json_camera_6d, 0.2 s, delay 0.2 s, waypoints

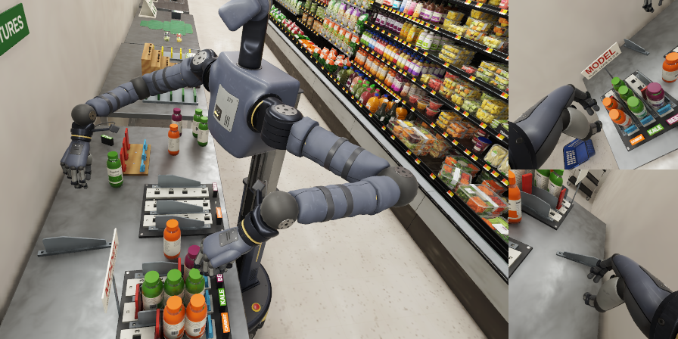R -576 39 1073, -15 80 59, 1 60 -80, 28, tips 15 26 124, 24 68 126, 6 68 125, -10 40 66, -22 40 59. L -84 221 707, -15 79 59, 98 2 21, 18, tips 15 -30 124, 24 -64 125, 6 -63 125, -10 -41 66, -21 -39 59. Base. Camera 921, 16 -79 -59
{"right": {"position": [-0.576, 0.039, 1.073], "rotation": [0.989, 0.114, 0.092, 0.006, 0.595, -0.804], "gripper": 0.028, "thumb": [0.015, 0.026, 0.124], "index": [0.024, 0.068, 0.126], "middle": [0.006, 0.068, 0.125], "ring": [-0.010, 0.040, 0.066], "little": [-0.022, 0.040, 0.059]}, "left": {"position": [-0.084, 0.221, 0.707], "rotation": [-0.158, -0.608, 0.778, 0.977, 0.020, 0.213], "gripper": 0.018, "thumb": [0.015, -0.030, 0.124], "index": [0.024, -0.064, 0.125], "middle": [0.006, -0.063, 0.125], "ring": [-0.010, -0.041, 0.066], "little": [-0.021, -0.039, 0.059]}, "base": [0.000, 0.000, 0.000]}

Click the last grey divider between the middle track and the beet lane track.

{"right": {"position": [-0.584, 0.119, 1.023], "rotation": [0.986, 0.087, 0.143, 0.063, 0.598, -0.799], "gripper": 0.027, "thumb": [0.015, 0.026, 0.124], "index": [0.024, 0.069, 0.126], "middle": [0.006, 0.069, 0.125], "ring": [-0.010, 0.040, 0.065], "little": [-0.021, 0.040, 0.059]}, "left": {"position": [-0.084, 0.221, 0.707], "rotation": [-0.158, -0.609, 0.777, 0.977, 0.020, 0.214], "gripper": 0.018, "thumb": [0.015, -0.030, 0.124], "index": [0.024, -0.064, 0.125], "middle": [0.006, -0.063, 0.125], "ring": [-0.010, -0.041, 0.066], "little": [-0.021, -0.040, 0.059]}, "base": [0.000, 0.000, 0.001]}
